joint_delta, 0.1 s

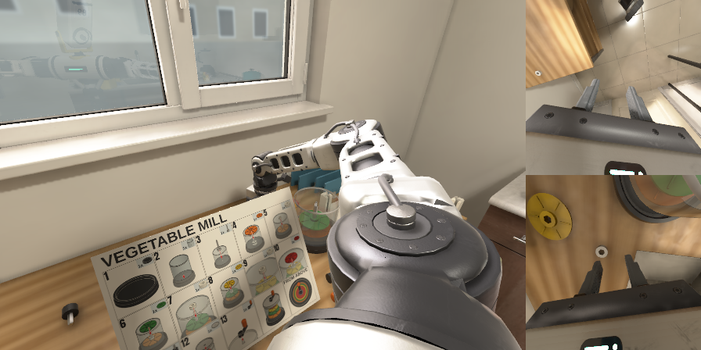R joints 76 80 -105 64 -79 63 81, 355 -610 869, -1 0 -100, -99 16 1, 41. L joints 94 63 -69 121 104 -109 91, 351 250 1138, 0 0 -100, -50 87 0, 49. Torso joints 476. Base. Head -62 29. Camera 83 -80 1375, 41 -77 -49, -88 -47 0

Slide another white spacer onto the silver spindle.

R527490452491519485489500 L501500501499501499500500 T499 B500500500
